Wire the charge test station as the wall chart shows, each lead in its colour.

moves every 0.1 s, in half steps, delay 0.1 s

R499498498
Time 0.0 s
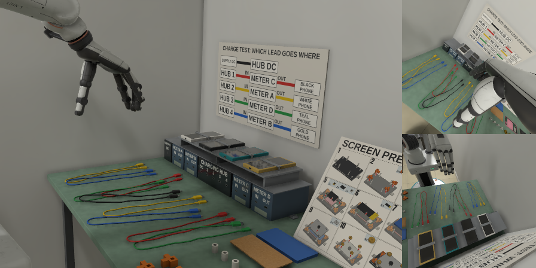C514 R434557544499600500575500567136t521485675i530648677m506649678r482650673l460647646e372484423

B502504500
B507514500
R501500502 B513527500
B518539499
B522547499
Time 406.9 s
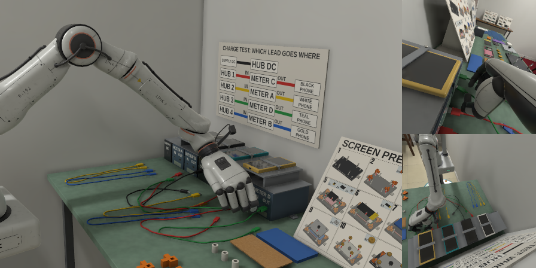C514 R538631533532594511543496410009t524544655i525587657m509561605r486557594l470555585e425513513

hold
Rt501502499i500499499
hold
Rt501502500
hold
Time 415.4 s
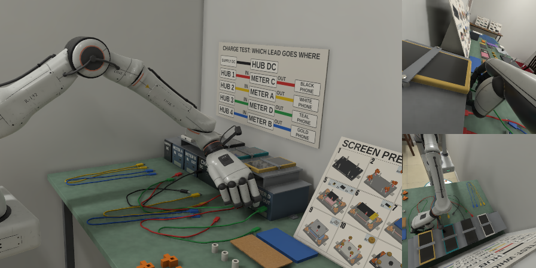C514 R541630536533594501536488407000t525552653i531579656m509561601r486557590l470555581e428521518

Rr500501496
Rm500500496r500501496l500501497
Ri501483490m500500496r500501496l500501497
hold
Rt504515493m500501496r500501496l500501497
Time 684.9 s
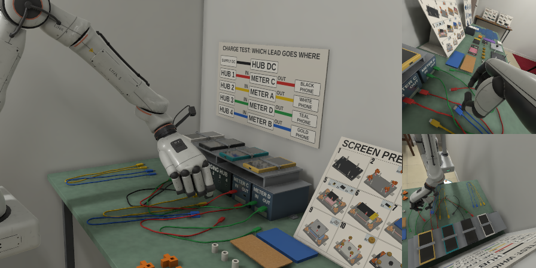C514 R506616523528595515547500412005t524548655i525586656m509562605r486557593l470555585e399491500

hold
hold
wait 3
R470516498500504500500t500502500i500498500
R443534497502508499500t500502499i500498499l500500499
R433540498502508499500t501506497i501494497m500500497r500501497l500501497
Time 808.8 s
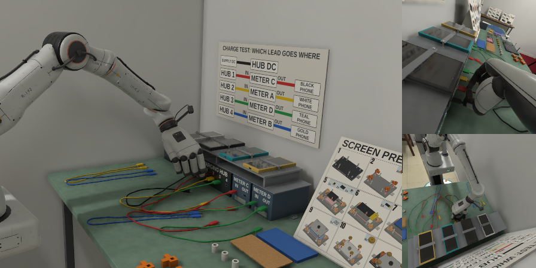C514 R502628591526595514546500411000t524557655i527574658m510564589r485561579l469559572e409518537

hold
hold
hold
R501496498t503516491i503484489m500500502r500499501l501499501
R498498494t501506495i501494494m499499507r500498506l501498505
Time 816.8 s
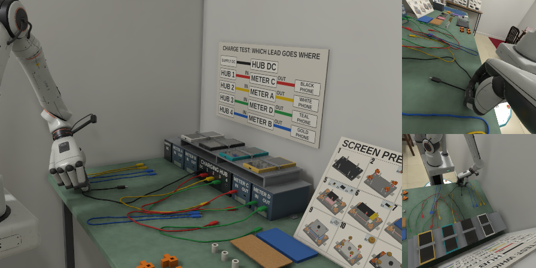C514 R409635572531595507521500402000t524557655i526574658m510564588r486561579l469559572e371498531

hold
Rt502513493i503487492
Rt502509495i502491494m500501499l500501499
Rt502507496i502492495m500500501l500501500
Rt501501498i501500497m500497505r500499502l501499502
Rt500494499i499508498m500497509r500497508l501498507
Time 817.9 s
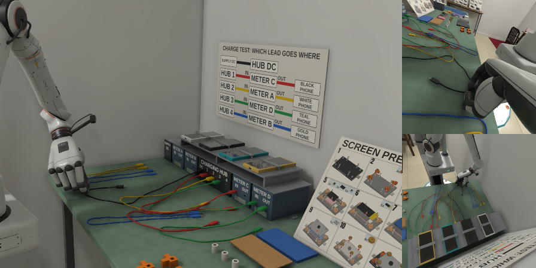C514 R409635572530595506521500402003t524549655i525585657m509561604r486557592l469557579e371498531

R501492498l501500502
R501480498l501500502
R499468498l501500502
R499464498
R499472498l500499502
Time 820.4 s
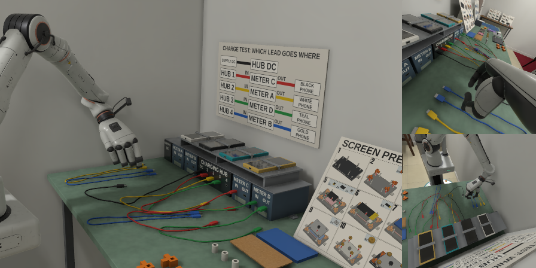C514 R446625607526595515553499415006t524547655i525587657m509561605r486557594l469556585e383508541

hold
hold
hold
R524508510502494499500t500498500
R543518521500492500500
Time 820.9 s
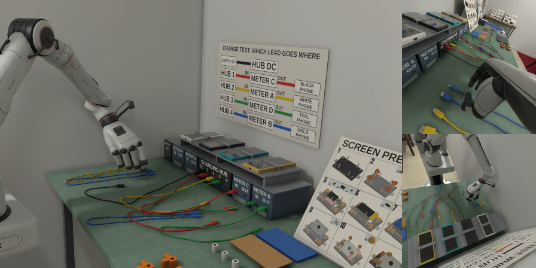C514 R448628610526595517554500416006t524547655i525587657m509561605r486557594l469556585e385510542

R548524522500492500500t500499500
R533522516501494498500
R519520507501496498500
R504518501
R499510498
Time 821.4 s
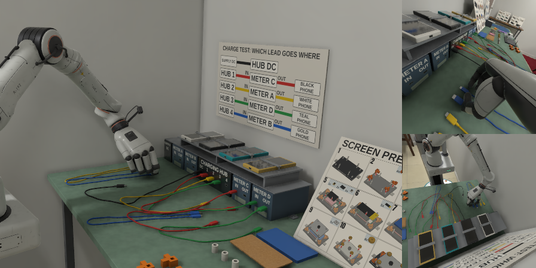C514 R457634615525595518559500419008t524545655i525587657m509561605r486557594l469556585e389516546

hold
hold
Ri500501499
Rt500503500i500497499
Rt500505500i500495500
hold
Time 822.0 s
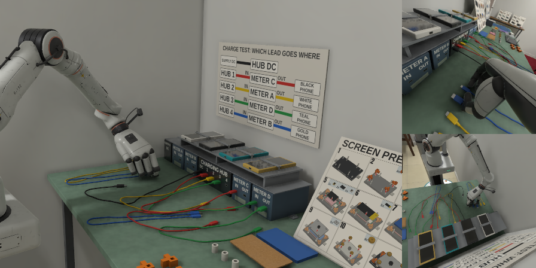C514 R457636615526595519559500419007t524546654i525587656m509561605r486557594l469556585e389517547

Rt500503500i500495500
Rt500502500i500495500
Rt500503500i501494500
Rt500499500i500499499
Rt501502498i501496497m500501499r500500498l501500499
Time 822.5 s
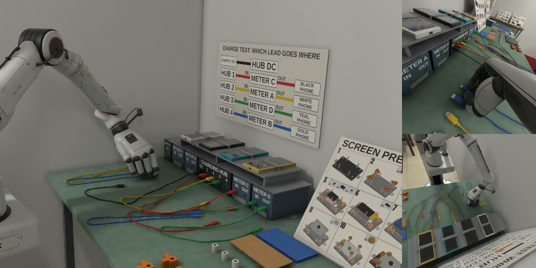C514 R457636615526595519559500419000t524551655i526581658m509561605r486557594l469556585e389517547

R499498498m500501497r500501497l501500498
R499488496t501504499i501496499r500501497l501501497
R497476497t500504499m500500497r500501497
R497468497i500497499l500500498
R496468495t500505498i500496498m500500497r500500497l500500498
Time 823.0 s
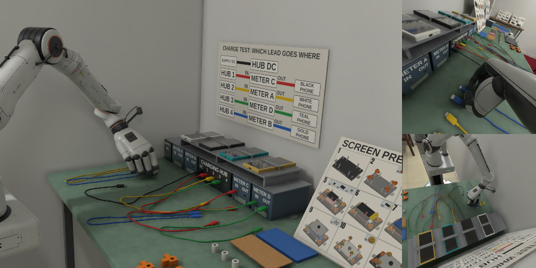C514 R457634615526595519559500419000t525552654i527579657m509562602r486558591l470556582e389515546

R496480495t501506498i501495498m500500496r500501496l500500497
R499490498t501507497i501494497m500500496r500500496l501501497
Rm500500496r500501496l501501497
Rt501508496i501493496m500500496r499501496l500501497
Rm500500496r499501496l500501497
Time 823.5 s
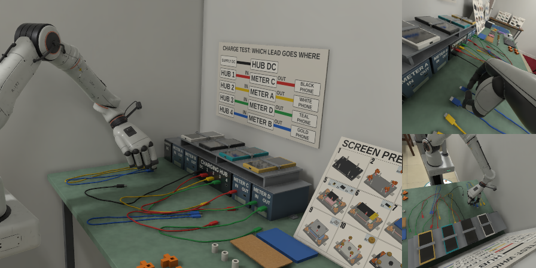C514 R456629615526595519559500419000t524552655i526579657m509562596r486558585l470557578e388513544

R508492498t501509496i501492496m500500496r499501496l500501497
R525482501m500501496l500501497
R547476505502498499500r500502498
R562480507501494498500m500501498
R571488507503492495500
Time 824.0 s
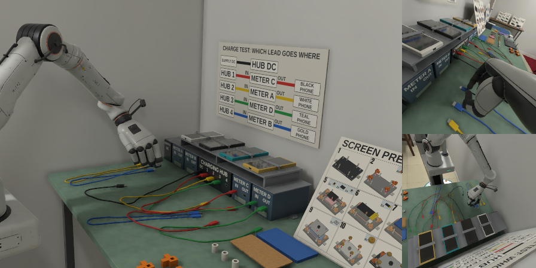C514 R462626615526595519559500420000t524552655i526579657m509563590r486560580l469559573e390514544

R571494509503494495500t502510495i502490495r500501499
R563498509503496497500t502512494i502489494
R555500510501496498500t502513493i503488493
R542504509t502514493i503487493
R530508510t502515493i503486493m500500501r499500500
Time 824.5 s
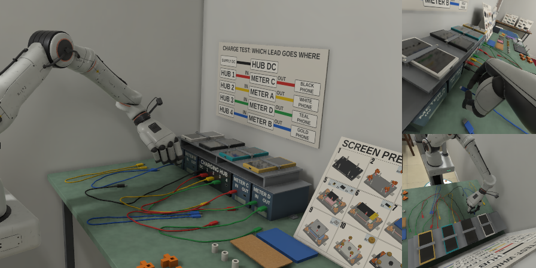C514 R481626619527594521564499423000t524552655i527579657m509564589r486561579l469559572e399520545

R519506507i502486492r499500501l501500501
R507502502t502514493i501486492
Rt502513493i500487492r500501500l501500500
Rt501509495i500491495m500501499r500501498l500501499
R499496498502500499500
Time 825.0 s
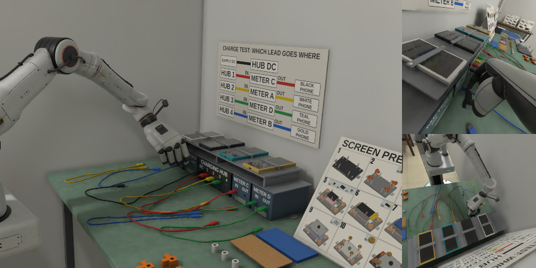C514 R484627621527594522564499423000t524552655i526579657m509564590r485561580l469559573e400522546

Rr500500499
hold
hold
R500496500
R499494502499502498500
R496494501
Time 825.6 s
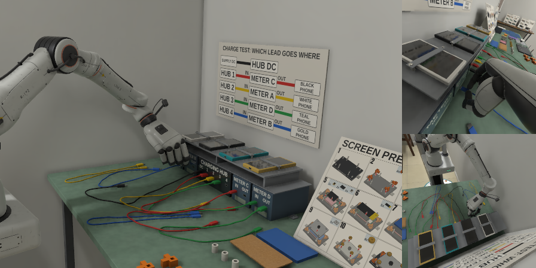C514 R484627621527594522564500423000t524552655i526579657m509565589r486561579l468560572e400522546

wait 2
R501498498
hold
R501500498
R503500497
R506500498
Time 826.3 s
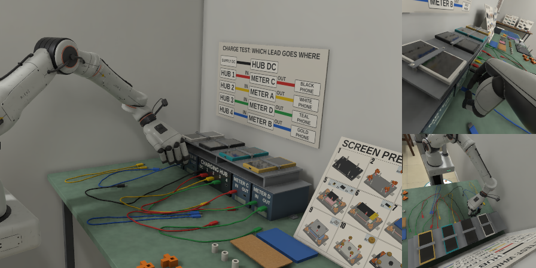C514 R484626621528593522563499423000t524552655i526579657m509565589r486561579l468560572e400522547

R506498500
R504498501
R507496502502500499500t503511495i502490495
Rt503513493i502488493
Rt503515492i502486492
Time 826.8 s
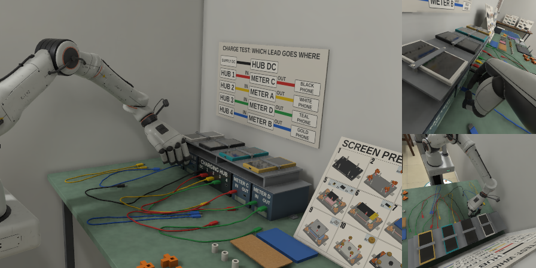C514 R485627622528593522563499422000t524552655i526579657m509565589r486561579l468560572e400523547

Rt504517491i503485491
Rt504519490i503483490
R504498499i504482489
R507498502
R509498504
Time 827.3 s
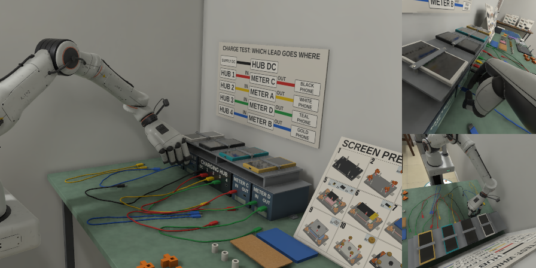C514 R486627622528593522563499422000t523552655i526579657m509565589r486561579l468560572e400523547

R512496505
R512496507
hold
R509496504
hold
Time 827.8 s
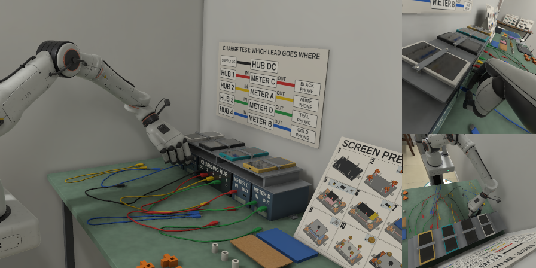C514 R487627623528593522563499422000t522552655i526579657m509565589r486561579l468560572e401525548

hold
R504498499t505517491i503485491
R503498495t502507497i501493497
R501498496t500499500i500501500
R501498496501502502500
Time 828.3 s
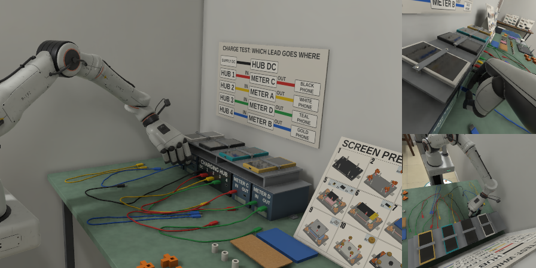C514 R487627623528593522563499422000t522552655i526579658m509564589r486561579l468560572e401525548

R494500493499514502500t500498500i500503500
R487504491497526505500t500497500
R483506492498532507500t500495500i499505500m500500501r500500501l500500501
R483504492498532507500t501497500m500499507r500499502l500500504
R488502493497520505500m500499508r500497509l501498505
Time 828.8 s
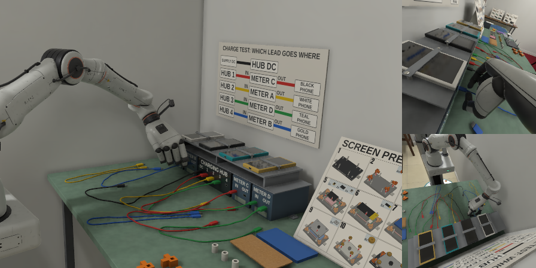C514 R484628621528595515544501410006t522547655i525585657m509564591r486561580l468560573e402533552

Rt502501499i500501499m500500508r500498505l502496508
R499500496500500500500t501501500m500499504r500498509l501498505
Rt501501500m500500503r500499507
Rm500500503r500499506l500500502
R495494497m500499507r500500503l501498504
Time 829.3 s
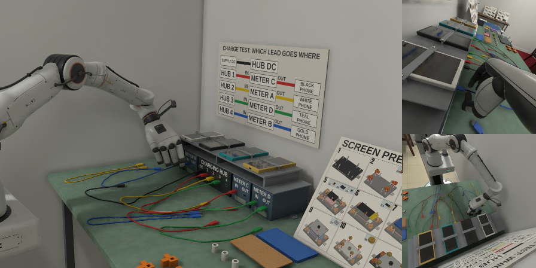C514 R483628621528595513542500409005t524548655i525586657m509563599r486557592l469557581e403534553

R474478495502498499500t501503499i501497499m500499504r500500501l501499503
R448462494502494501500t501500500i500499500m500499504l501499502
R426464489503486503500t500502499i500498499m499500500r500500499l501500500
R413480487505480503500t500499500i499500500m500500501r500500501l500500501
R409490486505478505500
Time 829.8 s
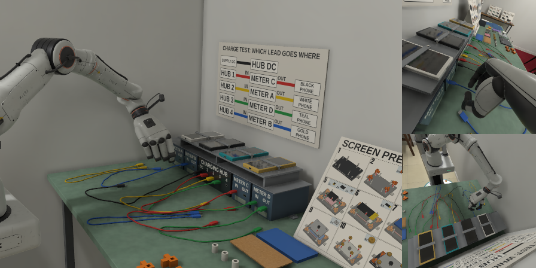C514 R468622619526595519551503414002t525550654i525584656m509562605r486557593l470555584e394518546

R407496487505478505500m500500501
R416506488504482505500
R426518489504486505500r500500499l501500500
R444526493
R459526493501496502500
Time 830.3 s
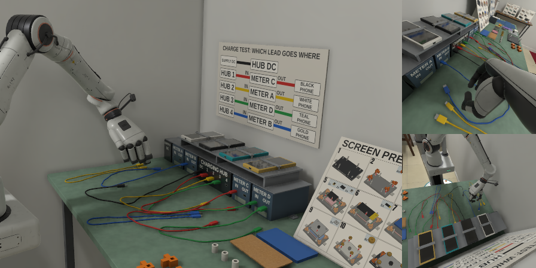C514 R448625618520594526563508423003t525548654i525585656m509561605r486557594l470556585e385508540

R476516496
hold
hold
R501498496
R504500499501498502500t500499500i500501500
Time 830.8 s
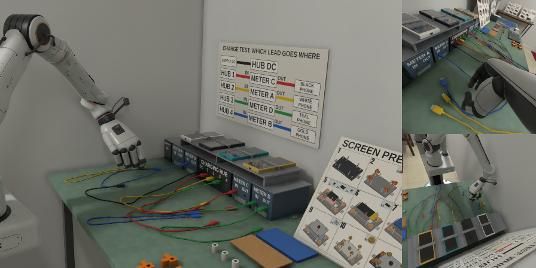C514 R443628617519595526564509423003t525548654i525585656m509561605r486557594l470556585e383507540

R517504518498490501500
R534510538498482501500i500501500
R540514545498478501500
R538514539500480500500
R530514531502484499500
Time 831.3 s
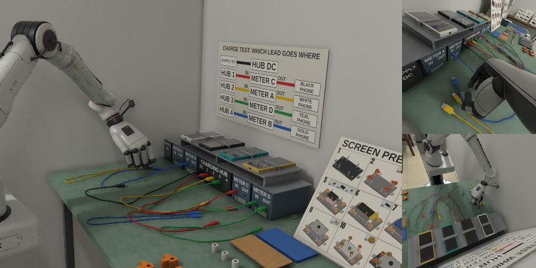C514 R450631626514595527573508433005t524548654i525586656m509562605r486557594l470556585e386512544

R521516523501488498500
R511518511
R505516503502498499500
R501508498
Rt500499501
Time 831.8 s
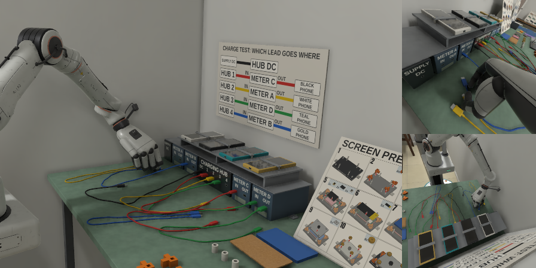C514 R454635630513595528578508438004t525548653i525586656m509562605r486557594l470556585e389516547

Rt500499502
hold
Rt499498502
R502506493t499498502
R506506490t499498503
R507508490t499498503
R507510490
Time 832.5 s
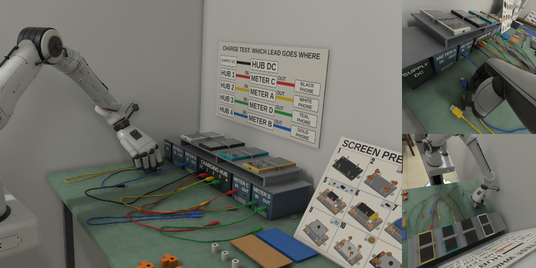C514 R455635629513595529578508438004t524548654i525586656m509562605r486557594l470556585e389516546

R504510493
Rt500501501i500498500
Rt500504500i500495500
hold
Rt500503500i501495500
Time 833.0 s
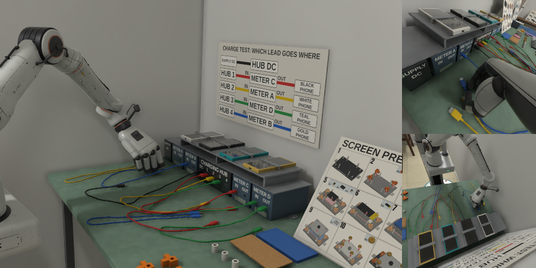C514 R456636629513595529578508438000t525551654i526582657m509561605r486557594l470556585e390516546

Rt500502501i501495500
Rt500502501i501495500
Rt499502501i500495500
R501506496t499497501i500495500
Ri500495500
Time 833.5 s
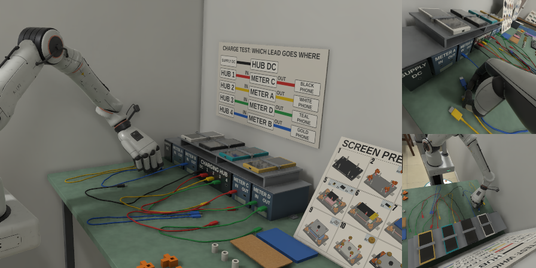C514 R456636629513595529578508438000t525553654i526576657m509561605r486557594l470556585e389516546

Rt500497501i501495499
R500506494t500502500i500498498
R507506488498510499500t501510497i502492495m500500497r500500497l500500497
R515504479498520499500t502517493i503487491m500499495r500500496l501500496
R519504472499526498500t502518492i503485491r500500496
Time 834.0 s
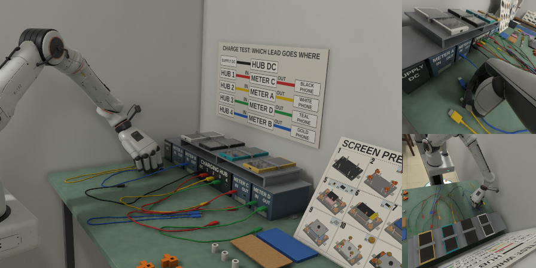C514 R457636628515595527575507435000t525554653i528570655m509561603r486557592l470556583e390517547

R520504469499528496500t502518492i503486491m500500495r500500496l501501496
R520504474497530497500m500500495r500500496
R518504476495530497500t502518492i503486491r500500496l501501497
R518504476498530499500t502518492m500500496r500501496l500501497
R517504479498528499500m500500496r500501496l500501497
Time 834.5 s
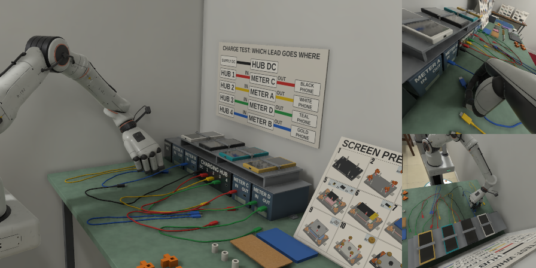C514 R462636622523595521556504417000t525555653i527569654m509561596r486557586l470557578e393522549

R510504485498518499500m500500496r499501496l500501497
Rt502518492i503485491m500501496r499501496l500501497
hold
Rm500502498r500502498l500501498
R500506494500502500500m500502498
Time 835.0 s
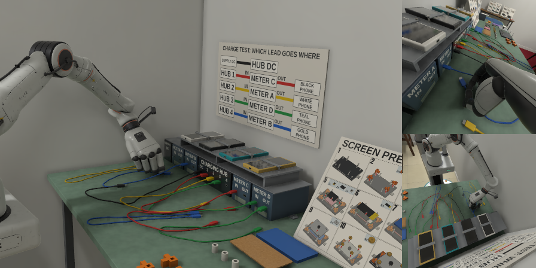C514 R464636620526595517547503412000t525555653i527570655m509562590r486558580l469559573e394525551

R502506491500514500500i503485490r500502499
R504504491501526502500r499502499
R504506491502532501500
R504506491502532499500
R504504491500532500500
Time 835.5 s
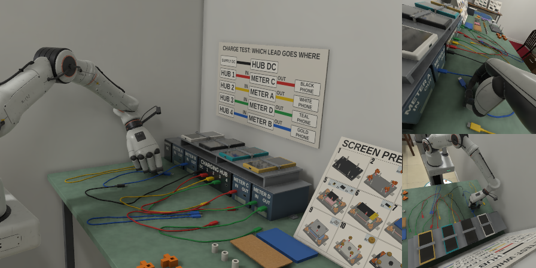C514 R465636619528595514529505405000t525555653i528570655m509564589r485561579l469559572e396530553

R506504490501532502500
R504504493502532501500
R502504493502530499500
R502504493502530499500t503518491
R499498498500500500500
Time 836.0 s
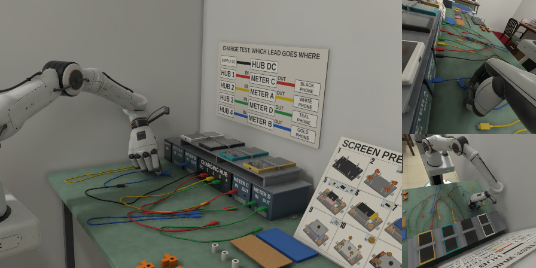C514 R466636618531595507506506400000t524555654i528570655m509564589r485561579l469559572e400540557

Rt502513494i502491494m500500503r500499502l501499502
Rt501502498i500504499m500498510r500499506l501497508
Rt500495501i498513502m499499510r501495510l501498508
Rt500494502i498512502m499499512r500497511l501498509
Rt500494502r500499507l501499506
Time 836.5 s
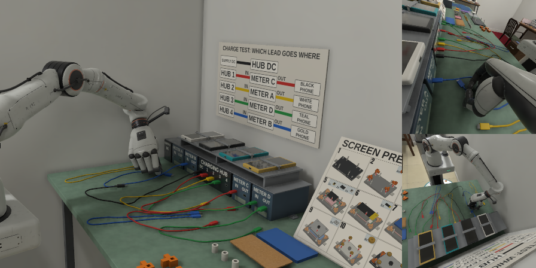C514 R466636618531595507505506400000t525554653i526578656m509562598r486557588l469557580e400540557

Rt500495501m500499505r500500503
Rt500496502m500500502r500500502
Rt499496502
hold
hold
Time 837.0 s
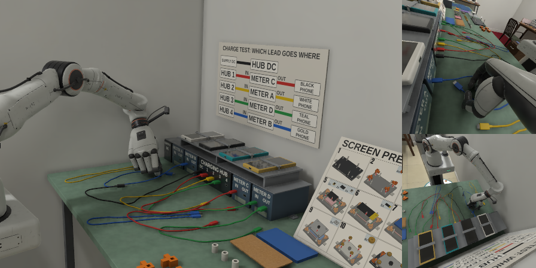C514 R466636618531595507505506400002t525550654i525584657m509562605r486557594l470556585e400540557

hold
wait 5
R505492496506506500500
R512486497511512501500t498498501
R515488502508524500500t499500500
R515496510504530499500t500502499
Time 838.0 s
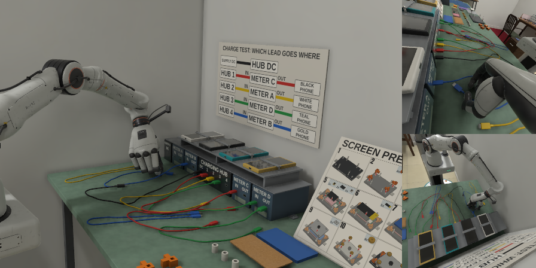C514 R467634618531595510501510400004t524548656i525584657m509562605r486557594l470556585e401538556

R509508510500524500500t501502499
R505514505500512500500
R502510499
hold
hold
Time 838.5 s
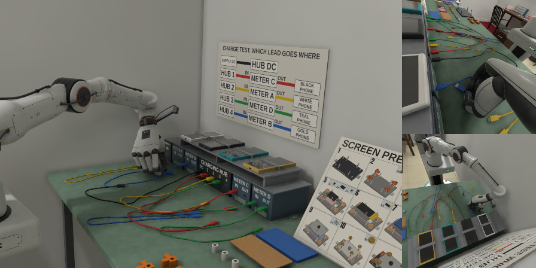C514 R469636620532595505484511402002t524550655i525583657m509562605r486557594l470556585e404552559

Ri500501500
hold
R502500499
R506500498t500502500i500498501
Rt500505500i500496501
R501502498i500496501
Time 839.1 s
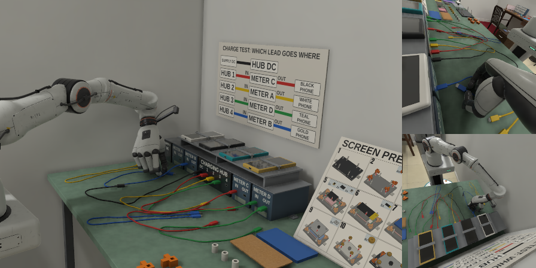C514 R470636620532594505484511402000t524551654i526582656m509562605r486557594l470556585e405553559

Rt500504500i500495500
R499502498t500503500i500495500
Rt500503500
Rt500504500i500496500
Rt500504500i501496500
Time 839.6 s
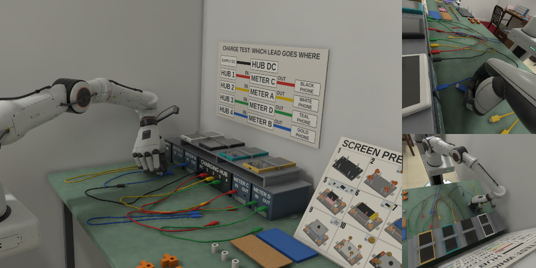C514 R470636620532594505484511402000t524556655i526576656m509562605r486557594l470556585e405553559

Rt500504500i501495500
Rt500505499
Rt500501499i500499499
Rt501508495i501492495m500500498r500501498l500500498
Rt502515491i503486491m500500495r500500496l500500496
Rt503520489i504481489r500500496l501500496
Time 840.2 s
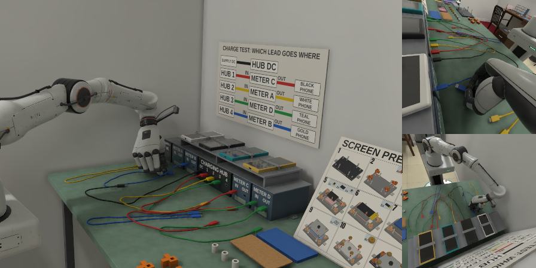C514 R470636620532594505484511402000t525558655i526575657m509562603r486557592l470556583e405553559

Rm500500495r500500496l501501496
Rm500500496r500500496l501501496
Rm500500496r500501496
Rm500500496r500501496l500501497
Rm500500496r500501496l500501497
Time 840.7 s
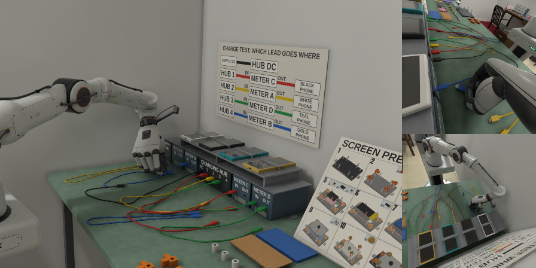C514 R470636620532594505484511402000t525558655i526574657m509562596r486557586l470557577e405552559

R498494494500498500500m500500496r500501496l500501497
R496488493500492500500m500500496r499501496l500501497
R496486493498482501500t503518489i504484489m500501496r499501497
R496488493498474501500t502516491i503486491r499502498l500501498
R494492493498470501500t502517490i503484490m500502498l500501499
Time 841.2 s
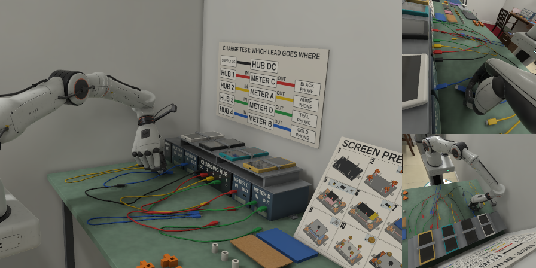C514 R469634619532595508494510401000t525558655i526574657m509563590r486559580l469559573e403546558

R494494493498470501500t503519489i504483489r500502499
R494494493498470501500t502520488i503482488r500502499
R494492493496470501500t502520488
R494488493496470499500i504482488
R493482491498470499500
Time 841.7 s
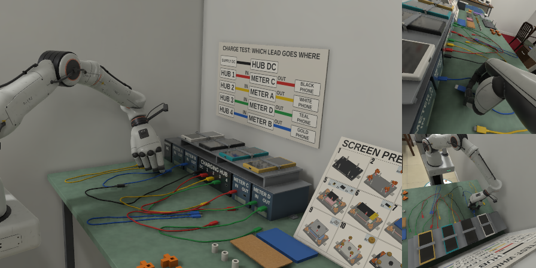C514 R468633618528595514523508403000t525558656i527574657m509564589r486561579l469560572e399532553

R493472491498474499500
R492466492498480499500
R495476495
R497492497498498501500
hold
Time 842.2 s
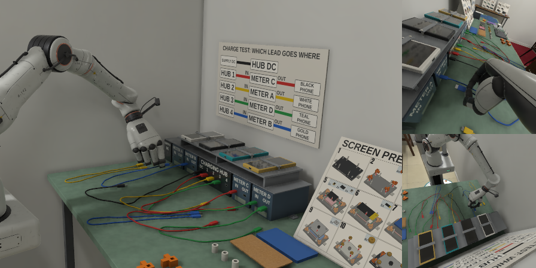C514 R466627617526595517540506409000t525558656i526574657m509564589r486561579l469560572e395521548

hold
hold
R514490477
R527482455500498500500
R539474439500496500500
